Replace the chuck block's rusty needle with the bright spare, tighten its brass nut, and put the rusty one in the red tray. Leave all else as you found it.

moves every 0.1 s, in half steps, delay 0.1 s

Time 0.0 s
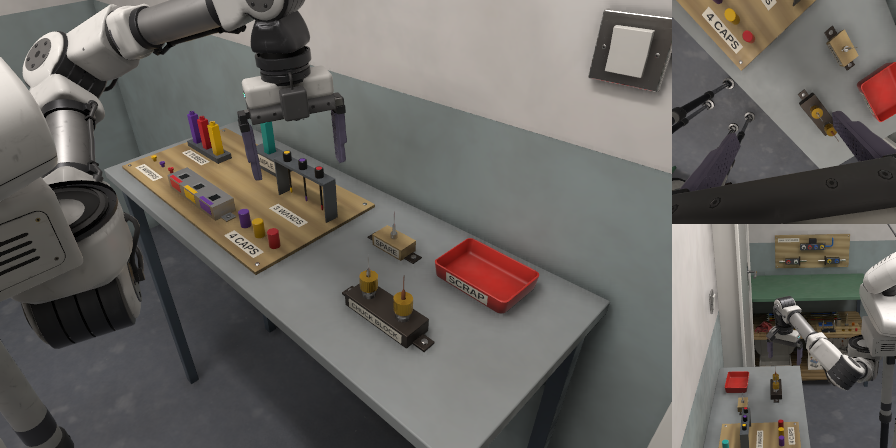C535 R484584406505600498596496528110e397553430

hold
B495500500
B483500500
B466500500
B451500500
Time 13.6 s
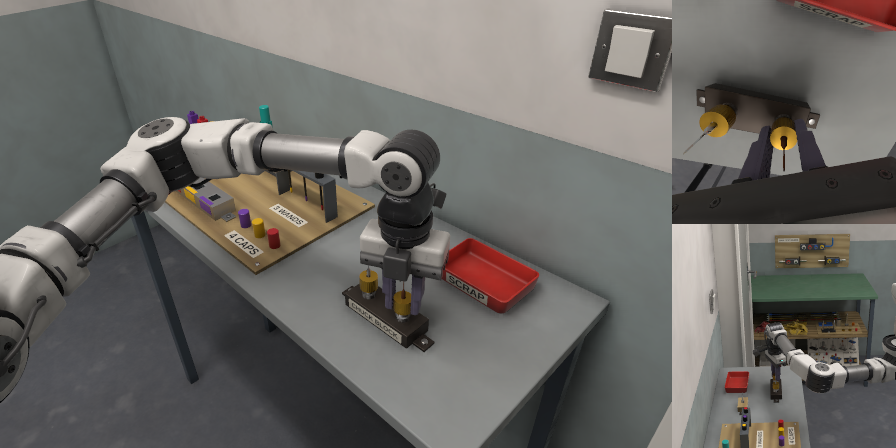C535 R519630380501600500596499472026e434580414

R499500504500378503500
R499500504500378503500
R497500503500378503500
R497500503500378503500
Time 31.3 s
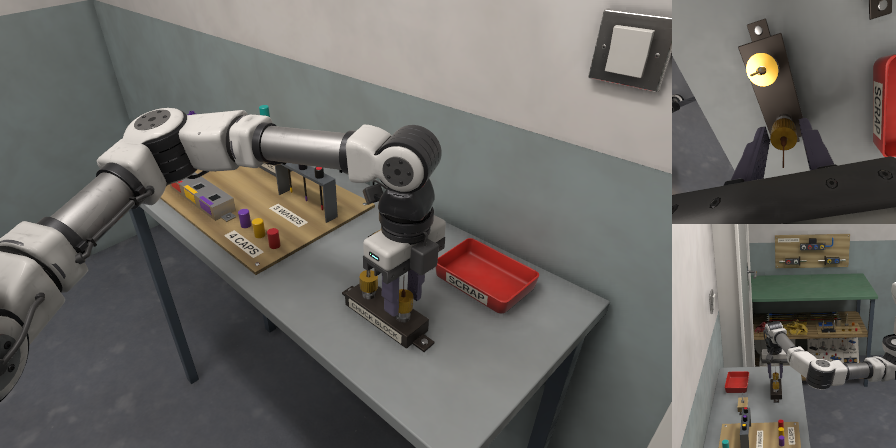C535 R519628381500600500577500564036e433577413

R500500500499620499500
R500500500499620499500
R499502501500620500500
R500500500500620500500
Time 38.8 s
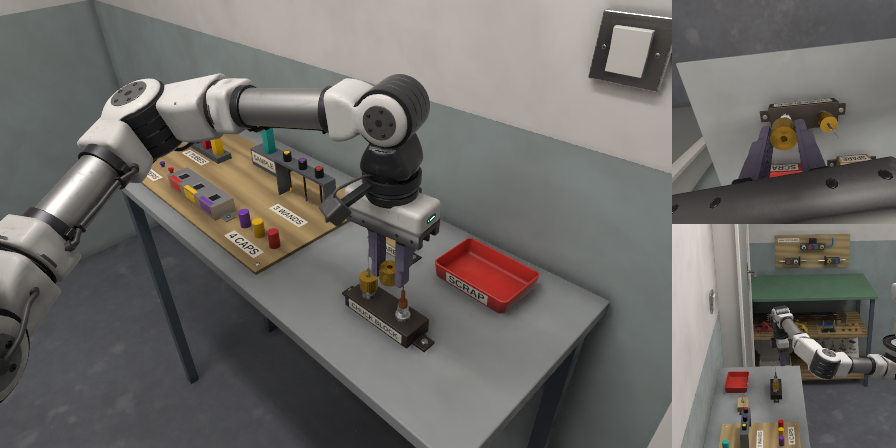C535 R513611376500600500424500565026e430566412

R484500485500606500500e499512504
R484502485500606500500e494500503
R486502486497606500500e493506504
R487508488497608500500e496512504
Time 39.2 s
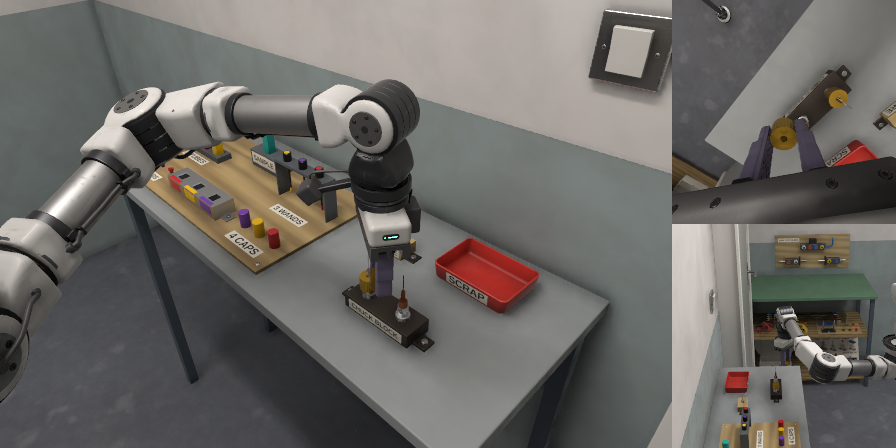C535 R510611373500600501487499599026e430569413

R488514489500608500500e496502502
R490516490500608500500e494504503
R490516490500606500500e497518506
R491518492499606499500e500524506
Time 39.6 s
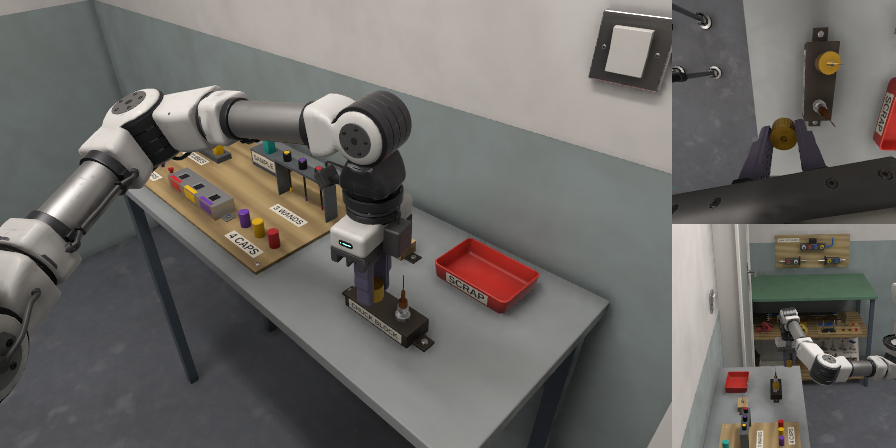C535 R507614370500600500566500575026e429570414

R493522493499606499500e494504503
R493528496500608500500e493508504
R497534497500606500500e500526506
R500542500500604500500e504542507
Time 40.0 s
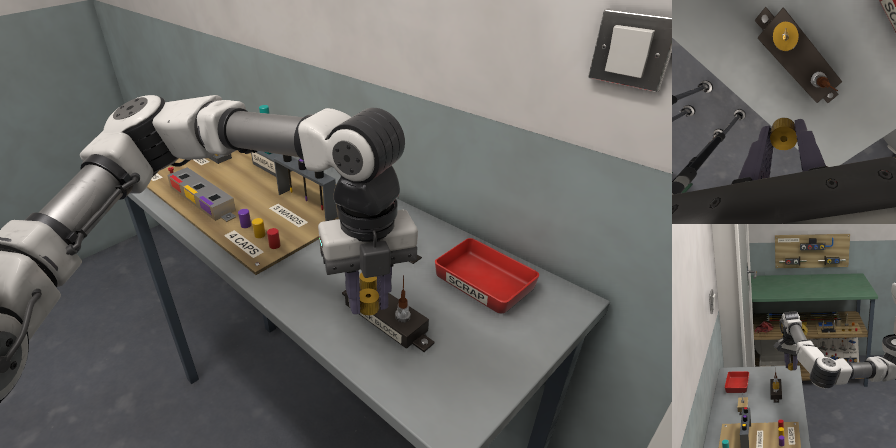C535 R506618369500600500599500511026e428573415

R500548500500596500500
R499558499500574500500
R500568500499548499500
R500566500500524500500
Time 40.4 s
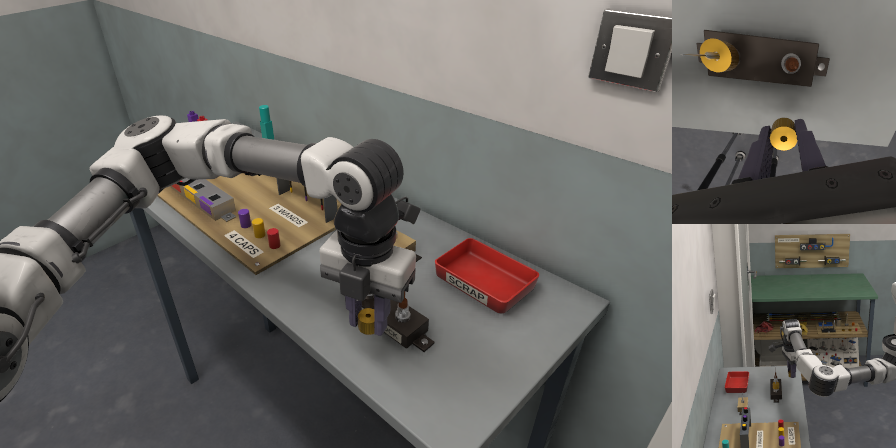C535 R506628369500600500586500448026e428581416

R500554500
R501534499500502500500
R500520500500500500517
R500508500
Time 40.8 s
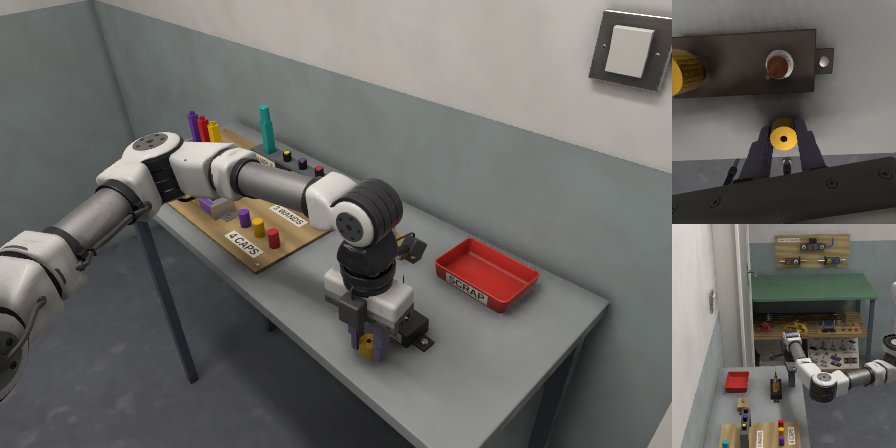C535 R506639369500600500580500439026e428587416

hold
hold
hold
hold
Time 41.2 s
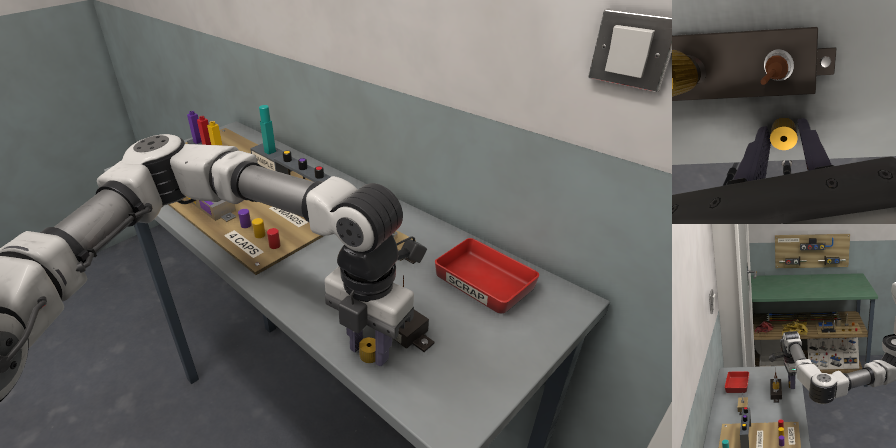C535 R506641369500600500580500439033e428588416

hold
hold
R500490500
R501476501501500499490
R504456504508500494500
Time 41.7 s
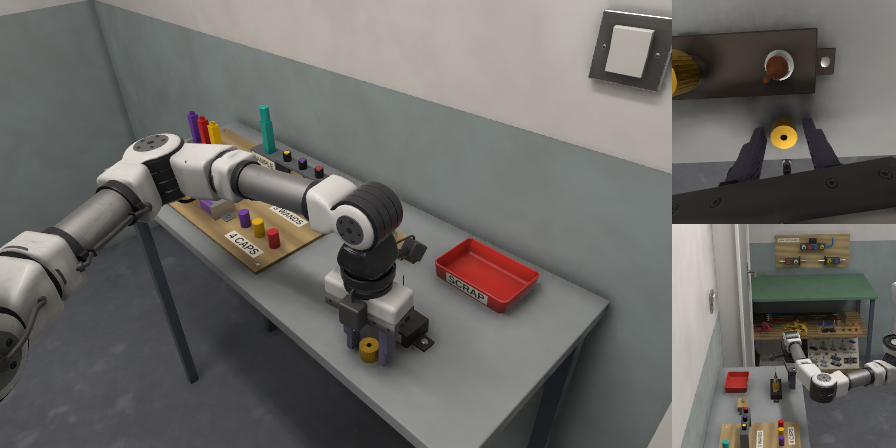C535 R506639369500600500580500439043e428588416

R509442508518498487500
R516442512535496478500
R524448518549494469500
R530454521557494461500
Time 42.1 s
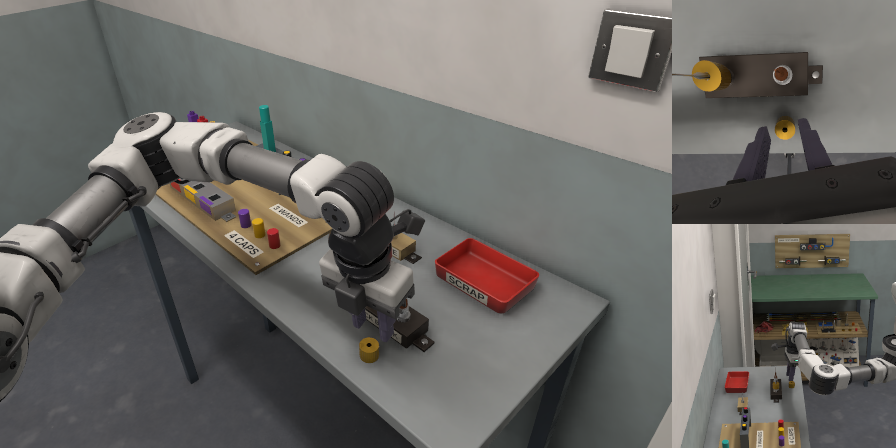C535 R507630370508599513580501441034e428579416

R530456523559494459500e518440478
R529466525554496461500
R527476526549496466500
R522490521535498475500
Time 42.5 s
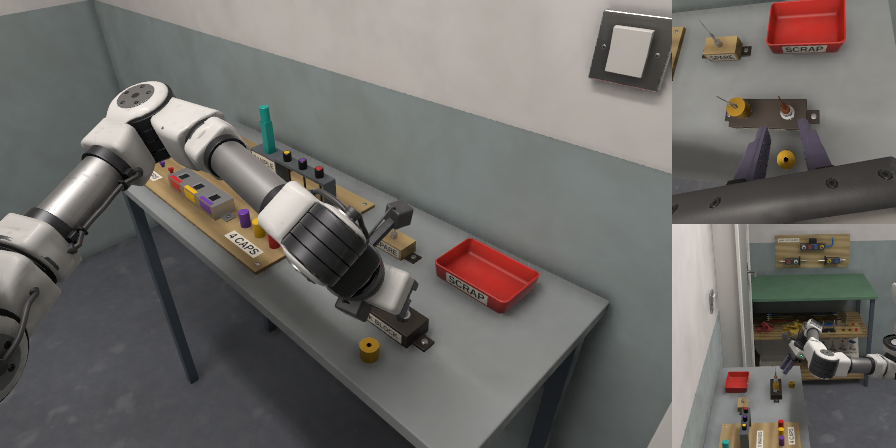C535 R513621374532581549583501444033e432566411

R513498515522500485500
R506504508
hold
hold
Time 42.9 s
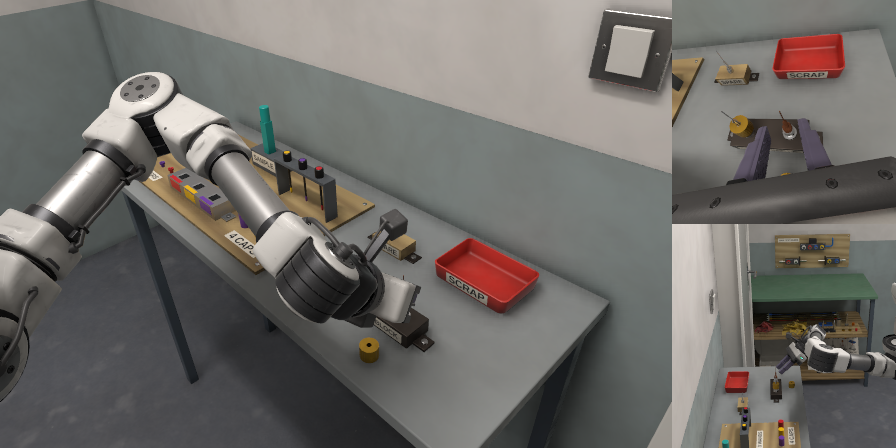C535 R517620378541566563583500445033e434563409

hold
R502502504500498500488
R504506507
R509514511
R513520515
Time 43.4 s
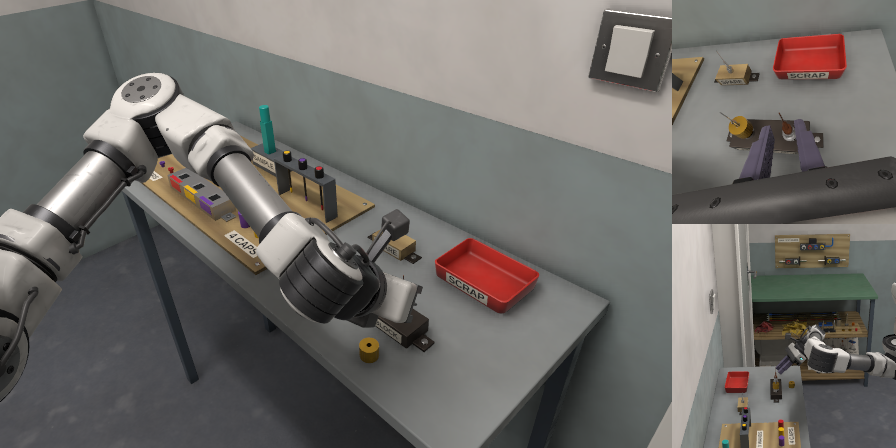C535 R517620378541566563584500445025e435563409

R512518514
R509514508
R504506504
hold
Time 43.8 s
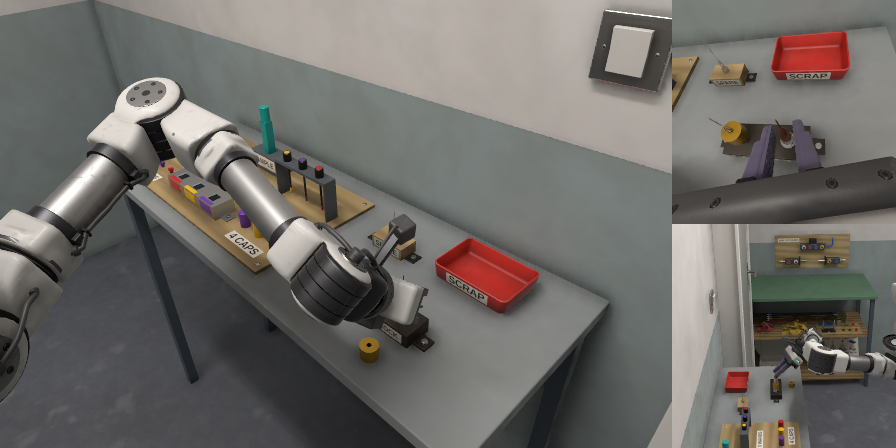C535 R519624381541566563584500445021e435565409

hold
R500500500500500500478
hold
hold
hold
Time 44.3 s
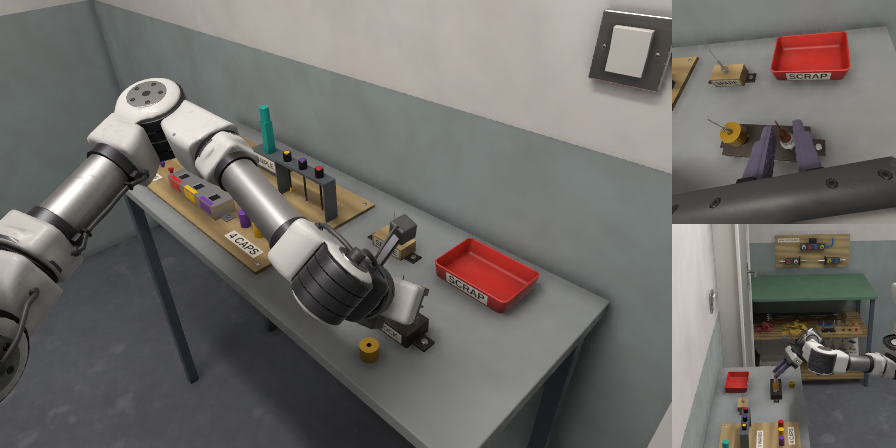C535 R520624381541566563584500445015e435565409

hold
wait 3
R500498500
R500492500
R500484500
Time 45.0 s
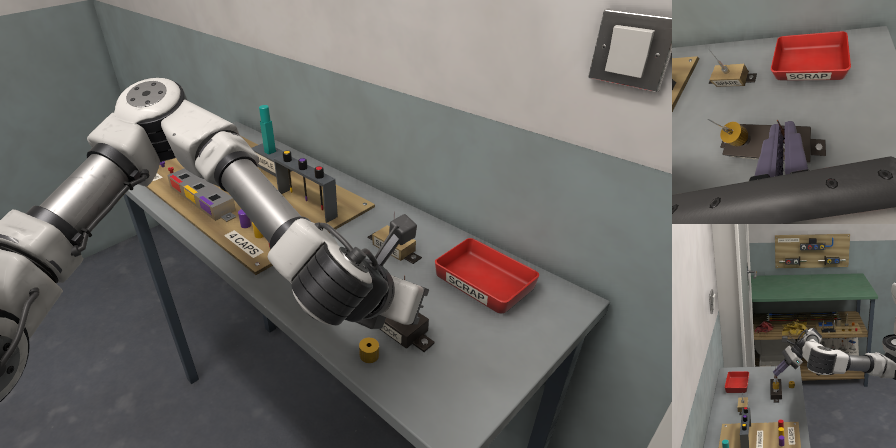C535 R519624381541566563584501446004e435565409

R500472500
R500462500500498497500
R503456500497494494500
R507460504488480483500
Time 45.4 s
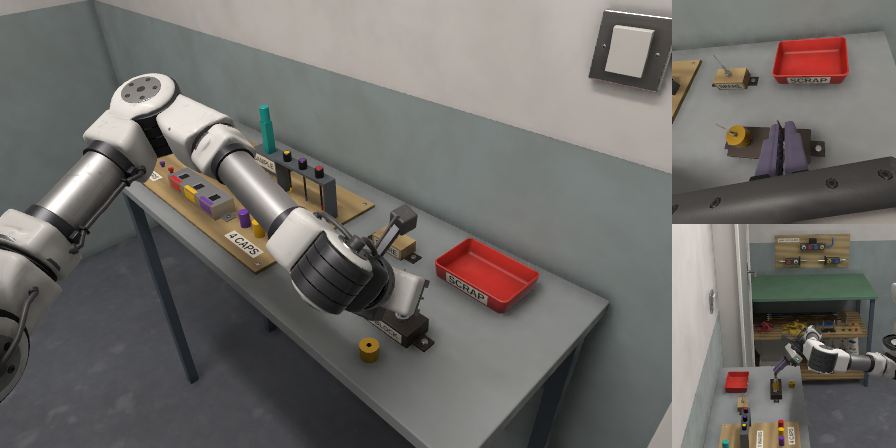C535 R519620381541566563584500446004e434563409

R517474511477464472500e506524506
R526490519467444460500e517546508
R530504521461430451500e523546505
R532510522459422444500e523524497
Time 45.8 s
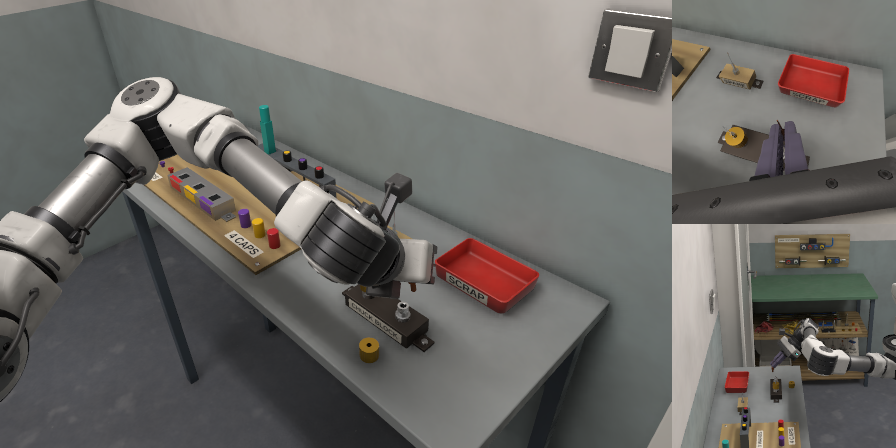C535 R523614383538569562592478468004e435566410

R532510522461420443500e523518494
R533510523462420444500e521510492
R533512523462418444500e523520494
R533510523463416446500e520504491
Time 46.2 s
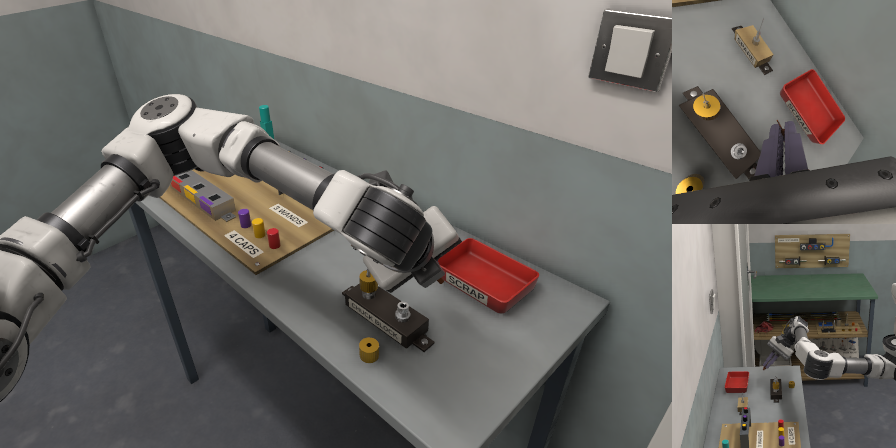C535 R528615387532573561581446522004e440571409

R532510522465416447500e522512491
R532508522468414447500
R532510522469414445500e524526492
R533510523471412447500e525514488
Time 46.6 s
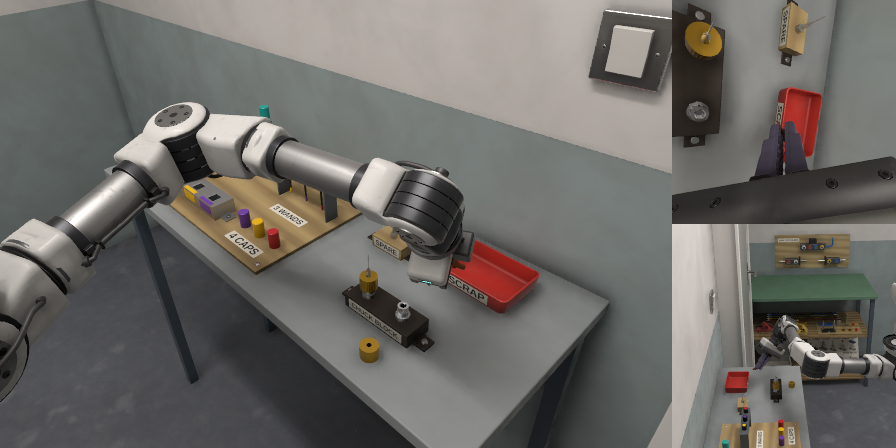C535 R536618392524578558521438575004e444574407

R533510523472412448500
R533510523473410450500
R533512523475410451500
R533514523476412452500
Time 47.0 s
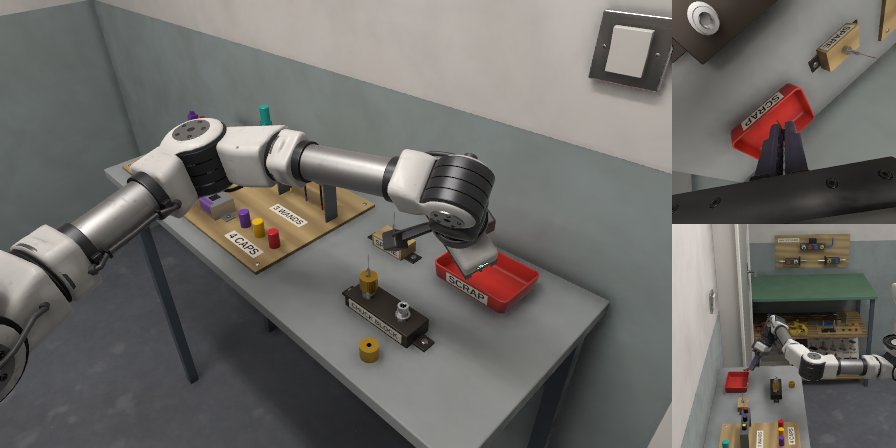C535 R542620397518582554452459578004e450579405

R536520523479420458500
R540532527484432465500
R542542529487448473500
R534540525493464482500
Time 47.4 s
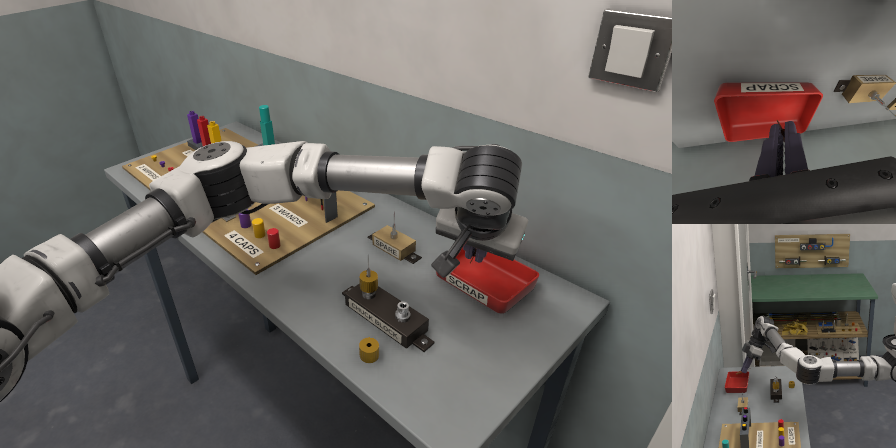C535 R548623401514585550412487546004e456586402

R523526516497478489500
R511512508
hold
hold
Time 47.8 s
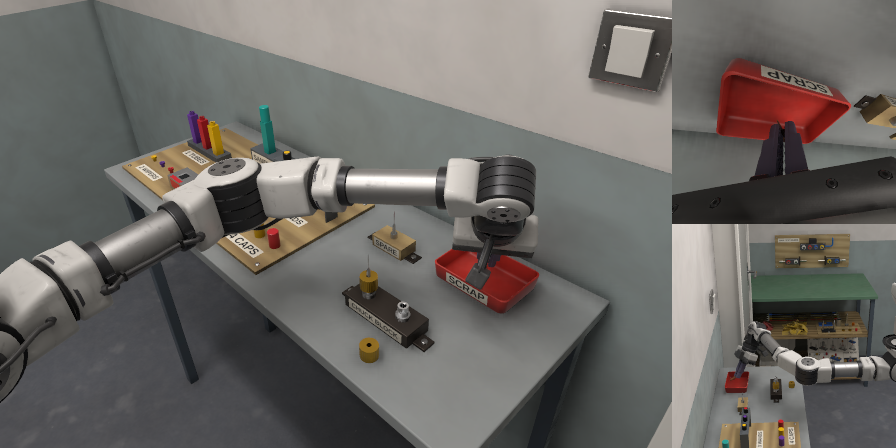C535 R555630406512586549403500524004e460590399

hold
R500508500
R501520499499500499500
R500532500
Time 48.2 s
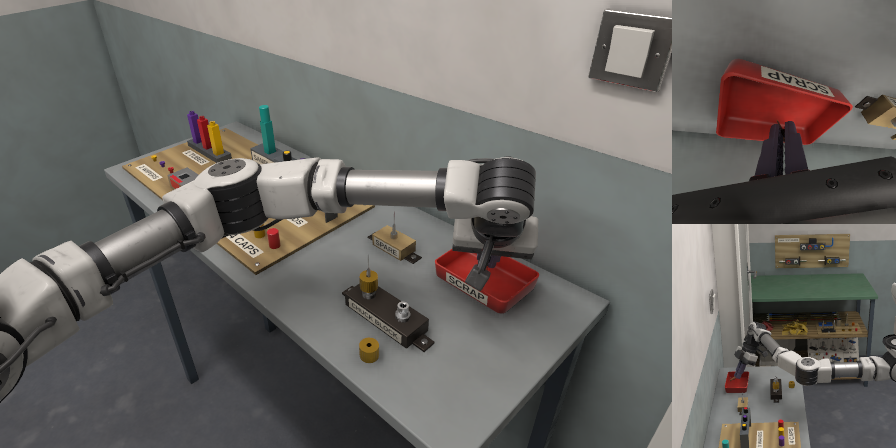C535 R555631406512586549403500525004e459590399

R501538501
R500530503
R500520500500500500517
hold
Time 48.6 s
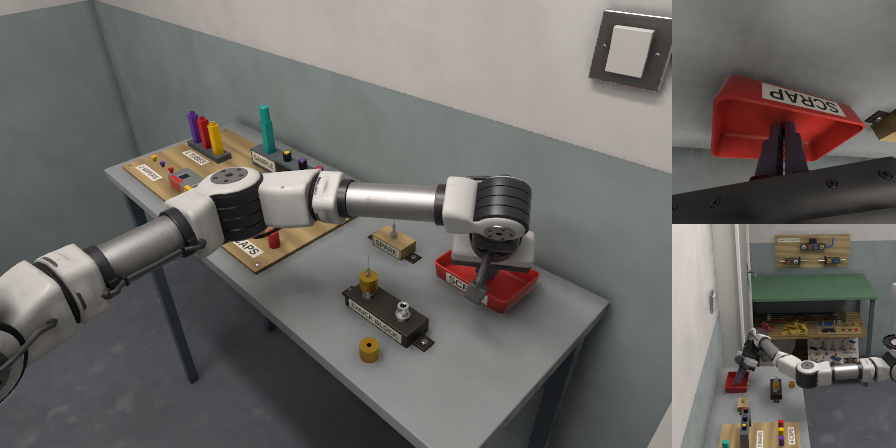C535 R555638406513586549403500525004e459594399

R500504500
hold
hold
hold
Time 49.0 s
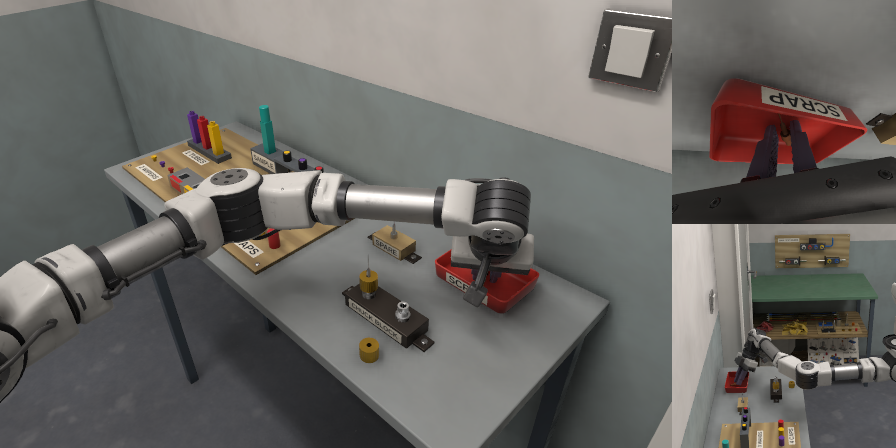C535 R555638406513586549403501525021e459594399

hold
hold
hold
hold
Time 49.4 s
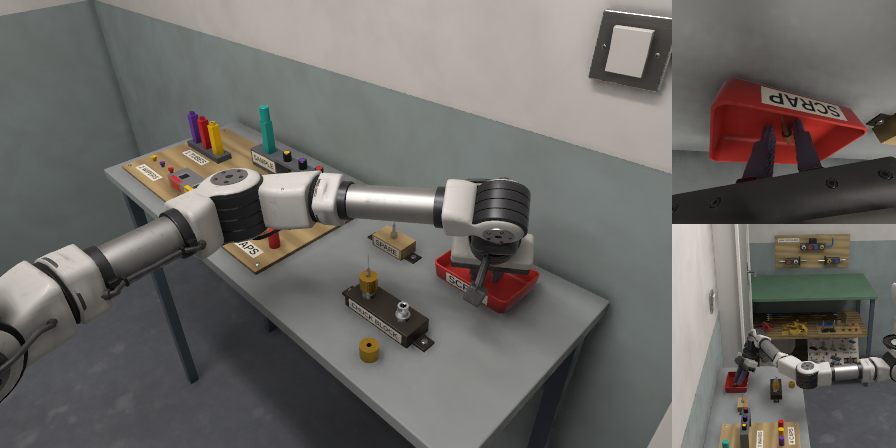C535 R555639406513586549403501525021e459594399

R500490500
R500478500501502501512
R497452500502506504500
R494428503503512506500
R486406509506528511500
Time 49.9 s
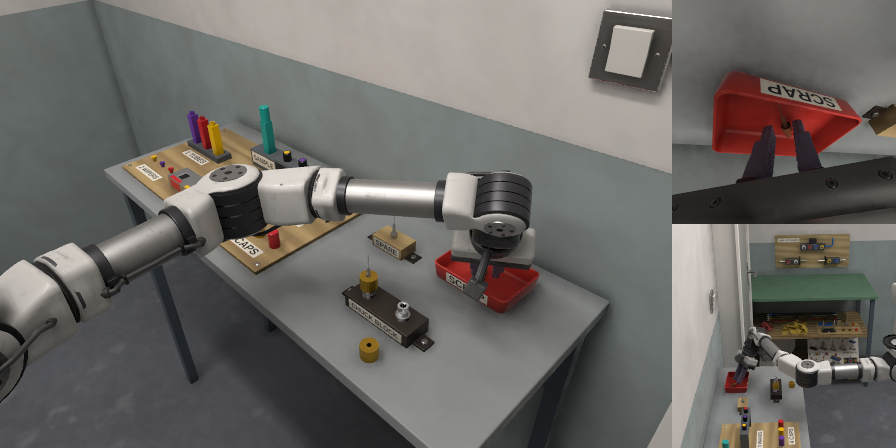C535 R555634406513586549404499526021e459592399

R478404515510544518500
R469418518515562525500
R466442518518574531500
R465468519522584538500e444472532
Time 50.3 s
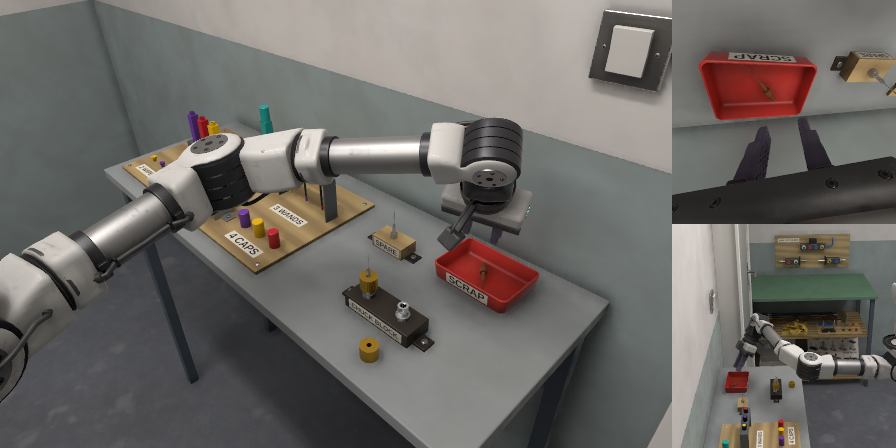C535 R551616409517585551416486552033e454581402

R464484521525590540500
R462492519528592540500
R461494521531592540500
R462494519533592540500
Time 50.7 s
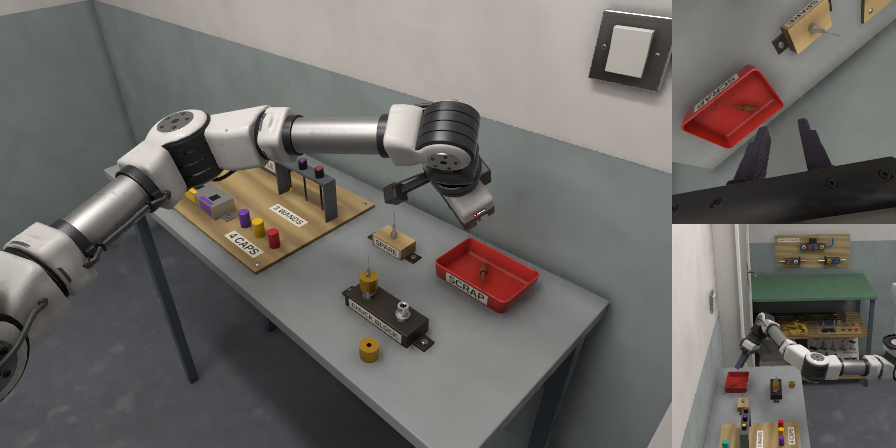C535 R544611412526581552466457584033e442575409

R462492519535590542500
R462492519536590540500
R462492522539588540500
R462492522540588539500
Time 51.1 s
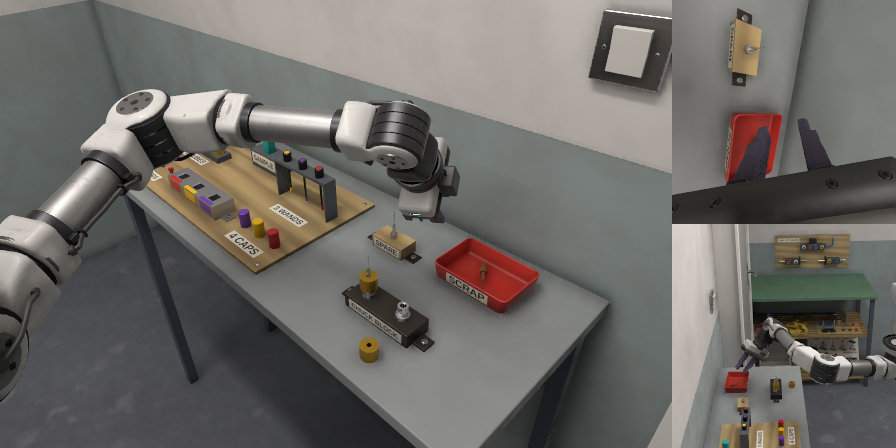C535 R536610416537577552533437570033e428569414

R462492519543586539500
R462492519546586539500
R462492519547584537500
R462492519549584536500e425500506
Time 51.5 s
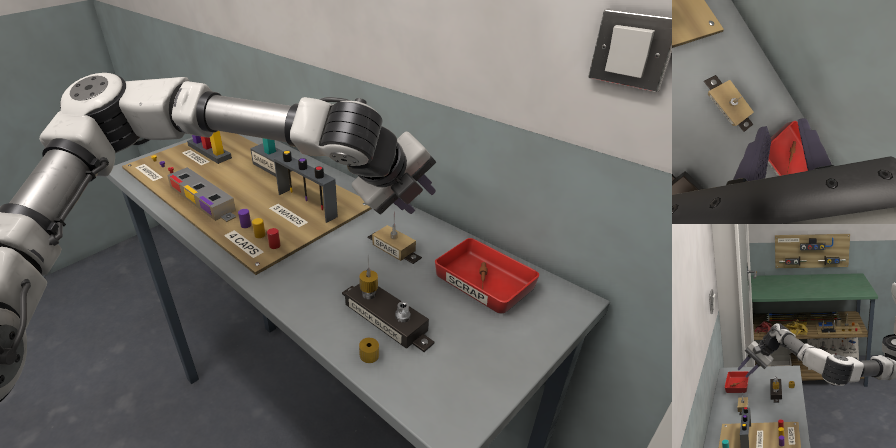C535 R528608421547573550578439515033e412563416

R462492519550584534500e425516509
R464492521554582533500e425508503
R464492521554578530500
R466504518552570527500
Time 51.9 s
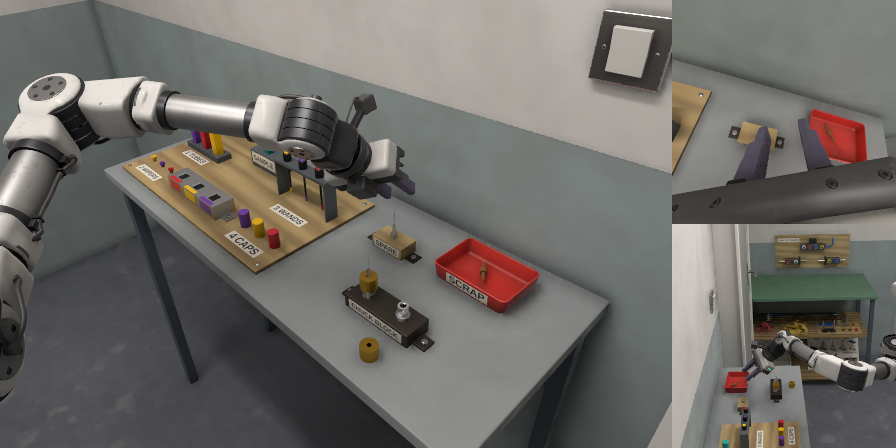C535 R521606425558568545579466449033e397563416

R475518515543560522500e449524501
R487542510529538514500e472550512
R497564509514518505500e492554514
R506576506506506503500e507546513
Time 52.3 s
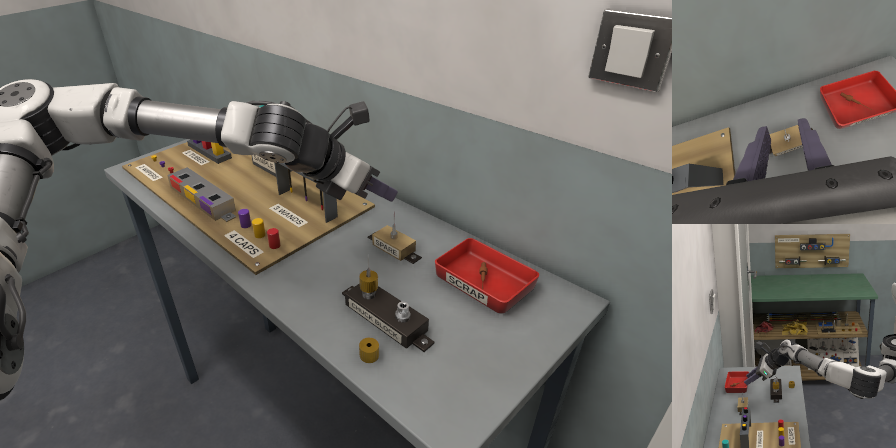C535 R515610428565565540554497416033e387567416

R507576504
R506560503
R503538503
R501518501
